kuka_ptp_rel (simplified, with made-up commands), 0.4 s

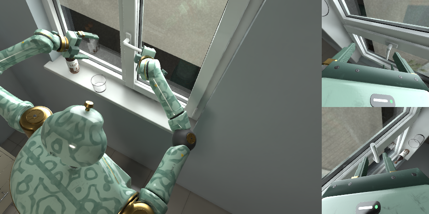R joints 88 -6 -63 75 -147 71 119, 525 207 472, 55 68 -49, -56 -13 -82, 42. L joints 85 104 -64 126 109 -56 -69, 404 418 449, 83 -23 -52, 47 -22 85, 110. Torso joints 722. Camera -29 -257 1191, 47 26 -84, 64 -76 12

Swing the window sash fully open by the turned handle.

R: PTP_REL {A1 1.58, A2 -6.22, A3 -3.89, A4 -14.15, A5 6.35, A6 -9.79, A7 -1.59}
L: PTP_REL {A1 -0.32, A2 0.04, A3 0.35, A4 0.19, A5 -0.11, A6 0.04, A7 0.22}
